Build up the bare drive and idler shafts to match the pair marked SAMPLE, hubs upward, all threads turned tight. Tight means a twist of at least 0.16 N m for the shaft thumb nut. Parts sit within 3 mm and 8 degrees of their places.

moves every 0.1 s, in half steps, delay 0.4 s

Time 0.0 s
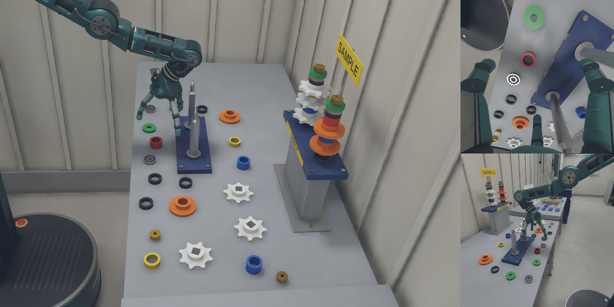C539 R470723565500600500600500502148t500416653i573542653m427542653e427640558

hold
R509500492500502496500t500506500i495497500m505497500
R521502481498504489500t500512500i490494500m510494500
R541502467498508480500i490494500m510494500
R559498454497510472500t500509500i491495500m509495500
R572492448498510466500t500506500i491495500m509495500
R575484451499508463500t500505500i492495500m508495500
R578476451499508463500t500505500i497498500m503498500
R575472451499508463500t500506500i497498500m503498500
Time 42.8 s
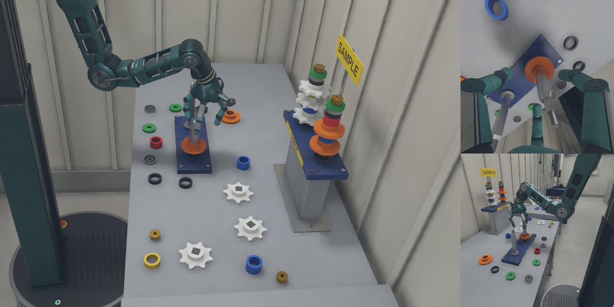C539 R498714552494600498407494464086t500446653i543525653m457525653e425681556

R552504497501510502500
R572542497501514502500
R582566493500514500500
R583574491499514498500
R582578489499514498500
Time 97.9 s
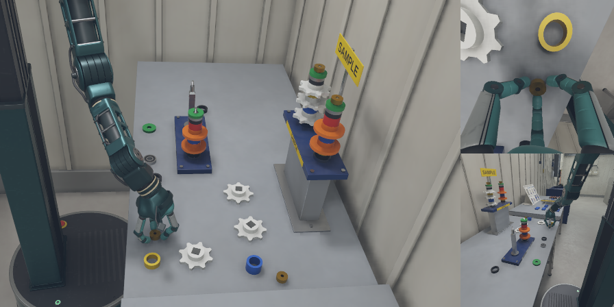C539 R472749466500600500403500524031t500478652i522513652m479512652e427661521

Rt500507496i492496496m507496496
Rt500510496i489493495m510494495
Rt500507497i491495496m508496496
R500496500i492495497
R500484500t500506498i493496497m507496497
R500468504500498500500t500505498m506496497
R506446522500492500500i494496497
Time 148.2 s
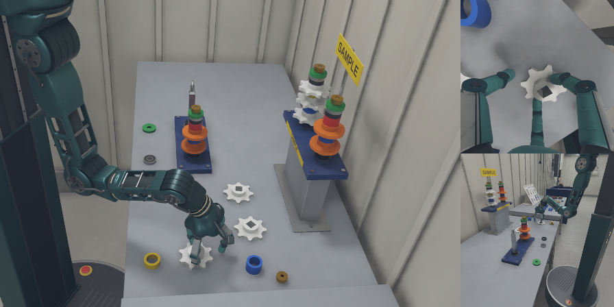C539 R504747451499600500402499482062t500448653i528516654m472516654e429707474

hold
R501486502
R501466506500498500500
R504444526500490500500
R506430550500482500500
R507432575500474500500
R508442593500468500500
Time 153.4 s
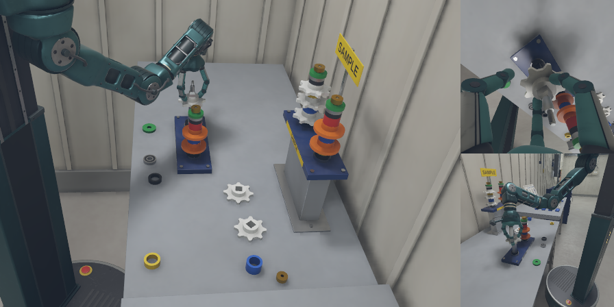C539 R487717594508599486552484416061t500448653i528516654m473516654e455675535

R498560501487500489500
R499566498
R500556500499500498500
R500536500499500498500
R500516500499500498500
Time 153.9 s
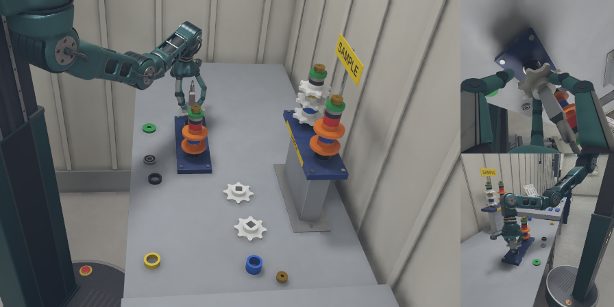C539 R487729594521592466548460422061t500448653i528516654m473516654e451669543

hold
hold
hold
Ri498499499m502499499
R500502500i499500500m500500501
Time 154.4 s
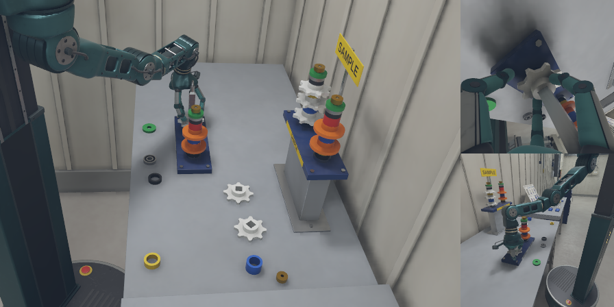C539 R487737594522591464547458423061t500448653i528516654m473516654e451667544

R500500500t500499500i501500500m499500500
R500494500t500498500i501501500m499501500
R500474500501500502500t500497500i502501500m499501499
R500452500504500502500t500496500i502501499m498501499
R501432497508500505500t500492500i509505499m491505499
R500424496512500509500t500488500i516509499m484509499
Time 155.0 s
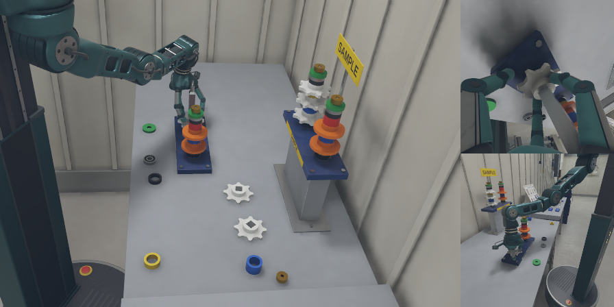C539 R487737594522591465547458422064t500447653i530517654m471517655e451667544

R502434496520500514500t500492500i516509499m484510499
R502450496527500519500t500497500
R504460495531500521500t500502500i505503499
R502460496531500521500t500504500m498501499
R502444496526500517500t500505500
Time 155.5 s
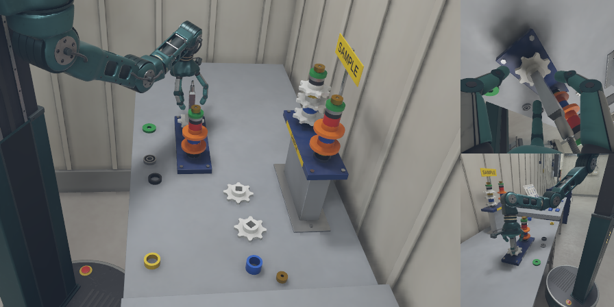C539 R487721594516595474550470419092t500435653i543525654m458524654e452672539

R504428495519502512500t500505500
R511422487509506507500t500505500
R524424474502510503500t500504500
R548442451498520501500t500504500
R569464429498528501500i499500500
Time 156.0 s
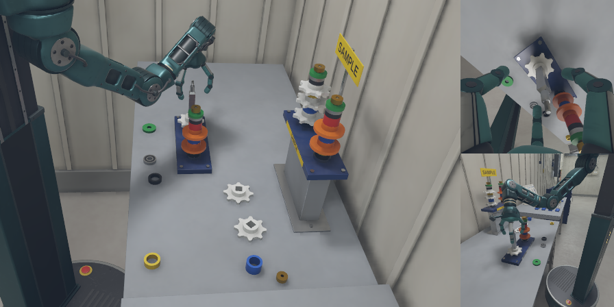C539 R487707594501600499552499415096t500440653i548527653m453527652e458676532

R577484415500532500500
R574496410500532500500
R568504406498532501500
R563510407498532501500
R554518403499534498500
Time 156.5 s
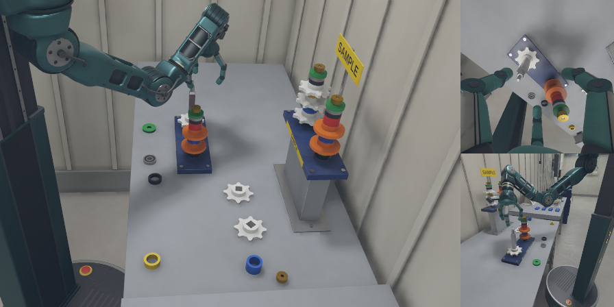C539 R501694580500600501535501406093t500445653i547527653m453527652e466674526

R544524397499534498500
R534528392500532500500
R529532392498532501500
R526534391498532501500
R526534394497532499500
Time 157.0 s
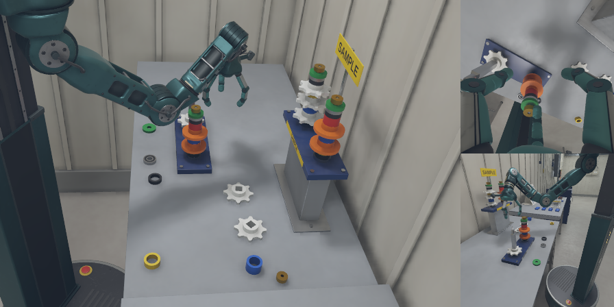C539 R517698551500600501502501400093t500445653i547527653m453527652e471680511

R526536394499532498500
R526536394500534500500
R525536392500534500500
R525536392497532499500
R526538394497532499500
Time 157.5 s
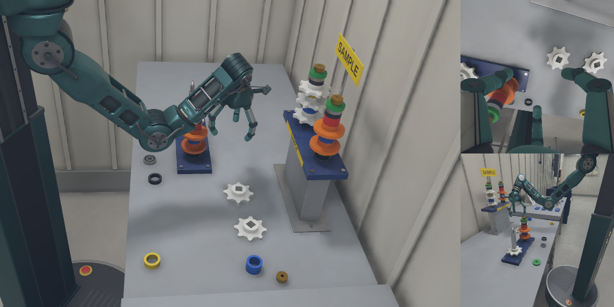C539 R523707525500600500476500403093t500445653i547527653m453527652e468688494

R526538394500532500500
R526536394500534500500
R526536394500534500500
R526536391497532499500
R526536391497532499500
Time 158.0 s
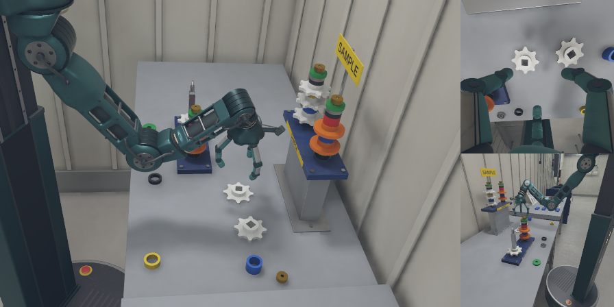C539 R530716497500600501448500415093t500445653i547527653m453527652e464693481

R526536394499534498500
R526536394499534498500
R524536395499532498500
R525532401499530498500
R520526423499524498500
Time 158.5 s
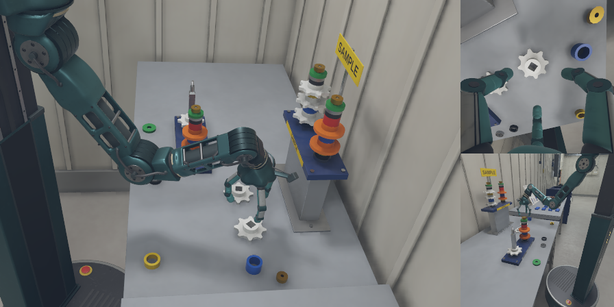C539 R537726469499600501424500434093t500445653i547527653m453527652e463692470

R513518448497516499500
R505508474497508499500
hold
hold
R499500503500500500500
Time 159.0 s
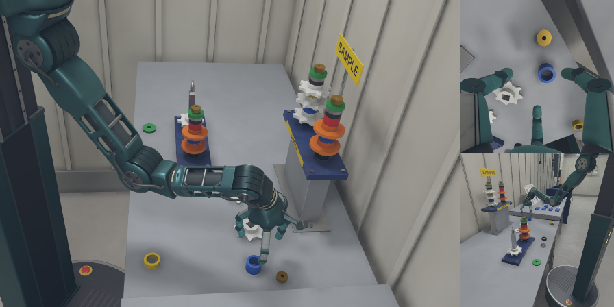C539 R542734446500600500411500454093t500445653i547527653m453527652e466689461

R501504502t500502500i498499500m503498500
R501516502t500508500i493496500m507496500
R502528503t500511500i490494500m511494500
R500546504t500512500i490494500m510494500
R500554504t500502500i497498500m503498500
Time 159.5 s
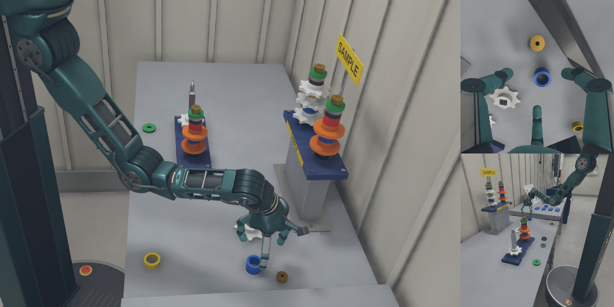C539 R542734445500600500410500456092t500446653i547527653m453527652e466689461

R499548503t500510498i488493497m512493498
R500530500t500504500i496498500m503498500
R499514498t500507499i492495499m508496499
Rt500514496i484491495m516491495
Rt500499501i502501501m498501501
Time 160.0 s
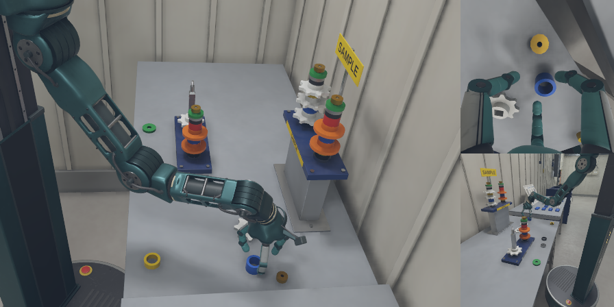C539 R542745446500600500410500455067t500457652i536521652m464521652e465690461

R500500500t500496501
Ri508504502m492504502
Rt500510500i494496500m506496500
Rt500512500i492495500m508495500
hold
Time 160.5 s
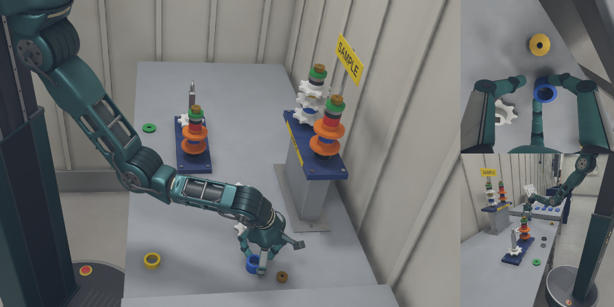C539 R542747446500600500410500456053t500465652i530517652m470517652e465690461

Ri495497500m505497500
Ri492496499m508495499
Ri490494498m510494498
Ri489494497m511494497
Ri487493495m513493495
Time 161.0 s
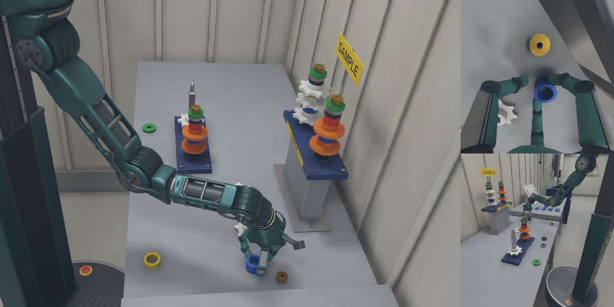C539 R542747446500600500410500456042t500474652i527516653m473516653e465690461

hold
hold
hold
R499484503501498502500
R499466505
R495444526500492500500
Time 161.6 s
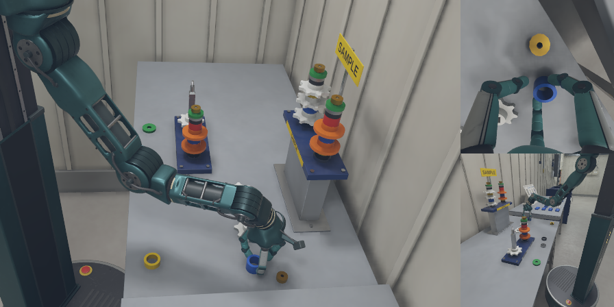C539 R542747446500600500410500456041t500474652i526515654m474515654e465690461

R485434553500486500500
R479436578500480500500
R473444592500474500500
R472454602501472502500
R473458604501472502500
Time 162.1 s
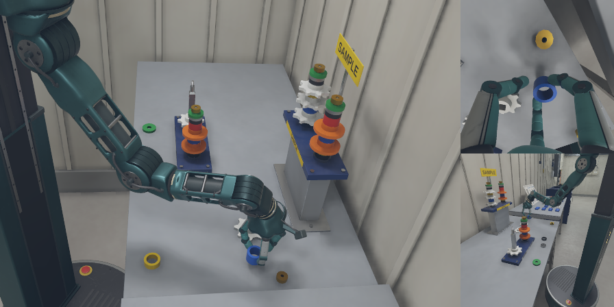C539 R541737451500600500413500450041t500475652i526515654m474515654e464691463

R473460604501472502500
R471458603501470502500
R471460603501470502500
R472460602501472502500
R472460602501472502500
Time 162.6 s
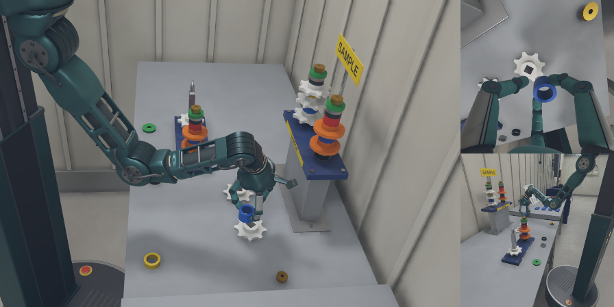C539 R534724477500600500428500431041t500475652i526515654m474515654e462694473

R472460602503472501500
R472460602502472499500
R472460602500472500500
R472460605501472502500
R473460604501472502500
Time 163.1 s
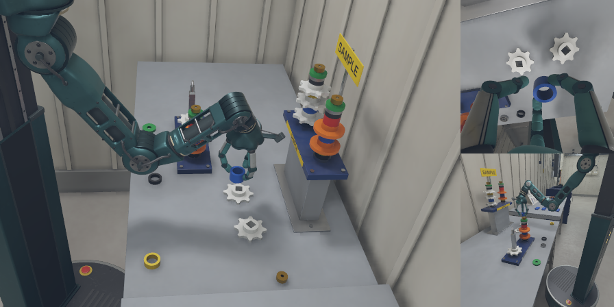C539 R526714504500600500448500414041t500475652i526515654m474515654e463693484

R472460602501472502500
R472460602500472500500
R472464602500472500500
R471466603503472501500
R466468604503472501500
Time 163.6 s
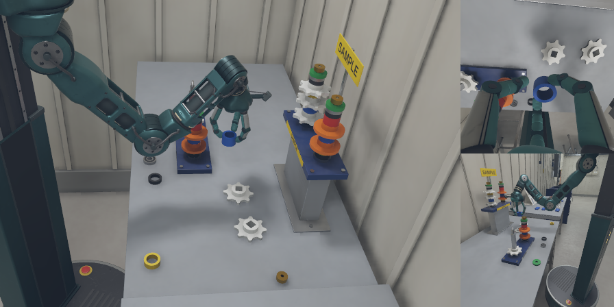C539 R519703532500600499472499404041t500475652i526515654m474515654e467688498

R460470601502472499500
R450474597500470500500
R443480596500470500500
R439482594503470501500
R437486593503470501500
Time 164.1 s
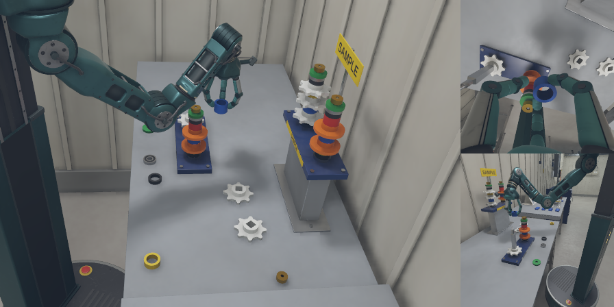C539 R511694559500600499497499400041t500475652i526515654m474515654e469680515

R437494591500470500500
R441504584500470500500
R454512564502478499500
R471516541503486501500
R486510520
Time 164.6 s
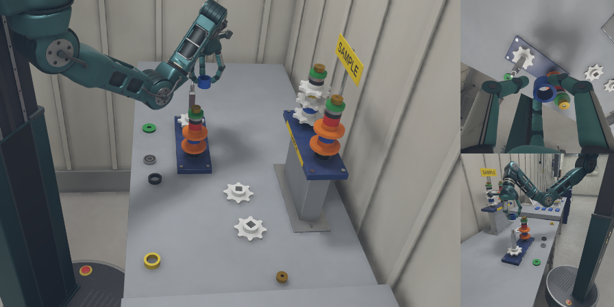C539 R495690584500600499525499403041t500475652i526515654m474515654e463673530

R496504505500498500500
hold
hold
R500512500503500501500
R502526499
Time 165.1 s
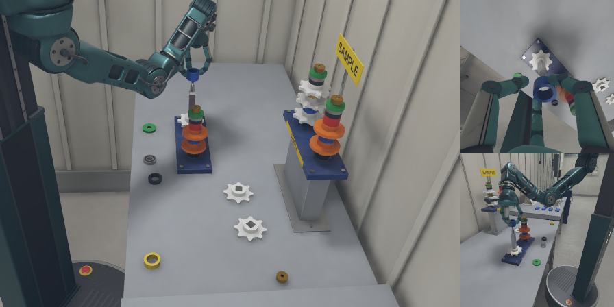C539 R488693594500600499537500407041t500475652i526515654m474515654e459671535

R502540499
R501546497
R500548500
R500548500
R498552501496500498500
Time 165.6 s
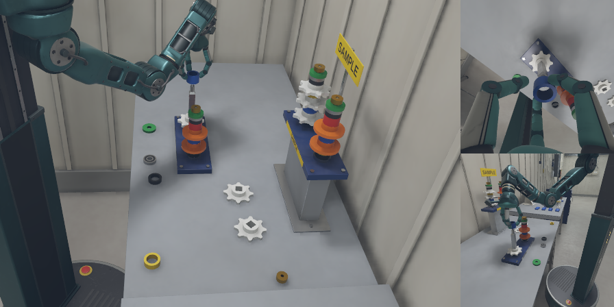C539 R488698594499600500537500407041t500475652i526515654m474515654e459673533

R498558501491500496500
R499550503484498493500
R499538503478500490500
R498528504472500489500
R498528504471500487500
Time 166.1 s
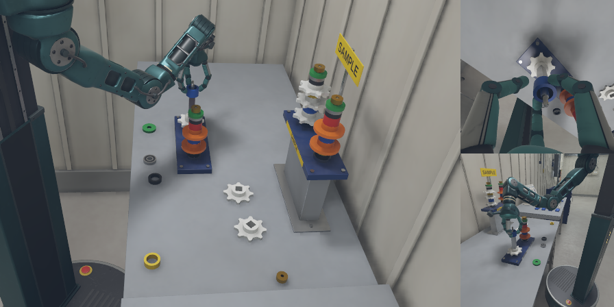C539 R488712594501600497537497407041t500475652i526515654m474515654e456678531

R499528503472500489500
R499532503474500488500
R500540500480500491500
R500548500487500494500
R500542500
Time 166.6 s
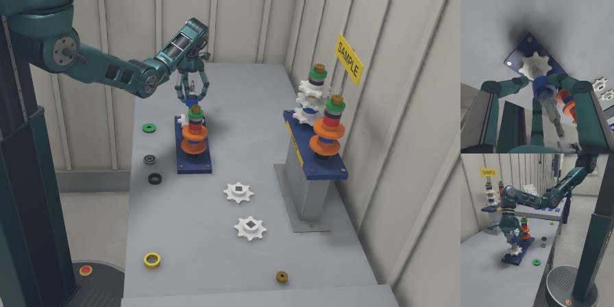C539 R488721595510596473535472411041t500475652i526515653m474515654e453671539

R500530500
R500516500
hold
hold
hold
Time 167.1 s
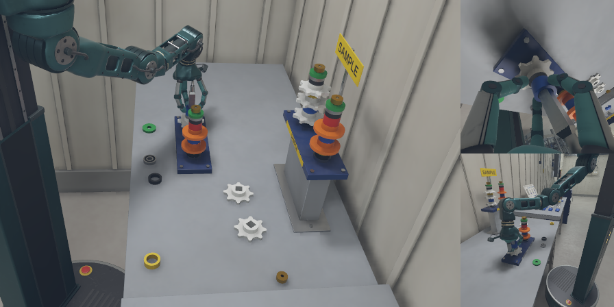C539 R488731594514592463534460415041t500475652i526515653m474515654e452666544

hold
R502500499i494496498m506496498
Ri500500501m501500500
Rt500499500i501501500m499500500
R500494500t500498500i502501500m499501500
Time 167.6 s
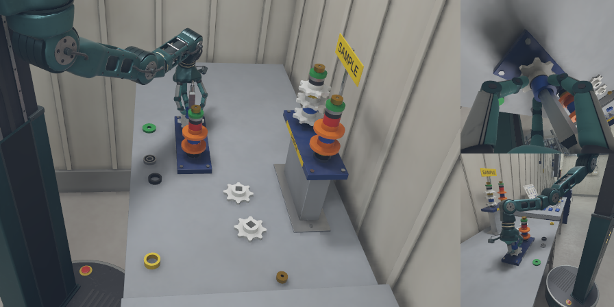C539 R488732594514592463534461414041t500475652i526515653m474515654e452666544

R499474498t500497500i502501499m499501499
R499454498501500502500t500496500i502501499m498501499
R502446499513500506500t500491500i506503499m494503499
R501448497525500511500t500487500i509505499m492505499
R500456493533500513500i507504500
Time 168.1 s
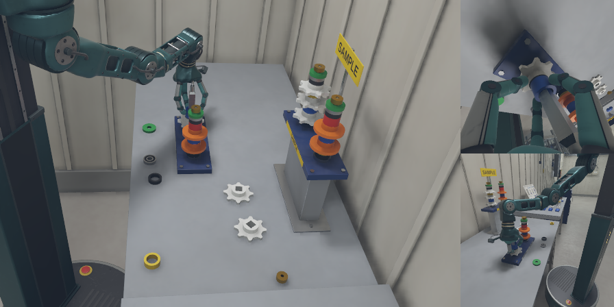C539 R488730594514592463534461414045t500473652i528516654m471516654e452667543

R501460495534500515500m497502500
R503460493534500515500
R502454496531500514500
R502432496520502509500
R507412491508504505500
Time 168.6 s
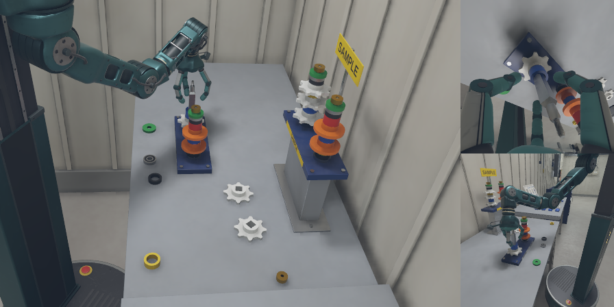C539 R488717594506599485536484408066t500459652i536521653m464521652e454675535

R528420472501510502500
R548444448500520500500
R564472427500528500500
R567492414498530501500
R567506405498530501500
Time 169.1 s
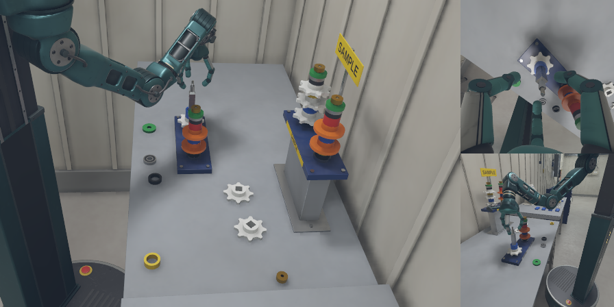C539 R492698590500600501532501405067t500459652i536521653m464521653e459675531

R563510402498532501500
R558516403500532500500
R556522402500532500500
R548530400499530498500
R539536398497532499500
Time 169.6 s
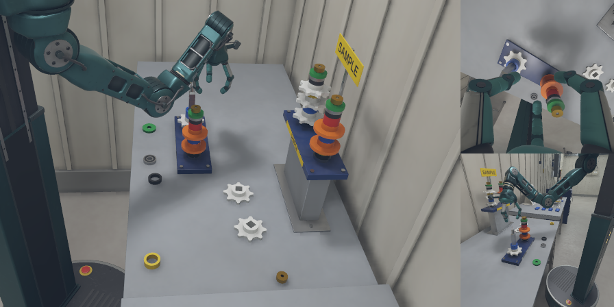C539 R507697569499600501507501400067t500459652i536521653m464521653e467679519

R535542398498532501500
R532544397500532500500
R530544398499532498500
R528546398497532499500
R529546399498530501500
